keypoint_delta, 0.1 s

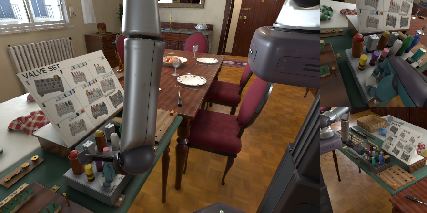R -159 470 370, -33 94 -9, -28 0 96, 9, tips 15 30 123, 16 63 125, 6 45 64, -10 43 57, -22 42 51. Base. Camera 558, 1 49 87, 100 -2 0

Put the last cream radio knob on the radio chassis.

R500506500497500509502500491t505533485i505468485m500500500r499500500l500500500 B500500500
